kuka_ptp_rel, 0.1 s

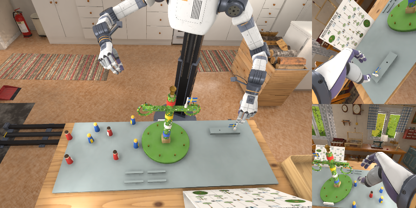R joints 43 52 -42 100 83 -36 18, 616 -160 395, 12 66 -74, 91 23 34, 36, tips 15 21 125, 24 72 125, 7 72 126, -10 40 66, -21 39 59. L joints -20 39 15 113 34 -63 10, 415 442 168, -5 4 -100, -99 -10 4, 49, tips 15 -16 125, 23 -79 126, 7 -81 125, -10 -40 66, -22 -39 59. Torso joints 913. Base. Camera 1176 273 891, -63 -27 -72, -43 90 4

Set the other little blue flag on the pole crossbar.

R: GRIP(35.8)
L: PTP_REL {A1 -0.69, A2 -1.57, A3 -0.49, A4 -1.17, A5 -2.95, A6 2.16, A7 0.37}
L: GRIP(34.0)
L: SET_middle({middle_x 0.0, middle_y 1.1, middle_z 0.2})
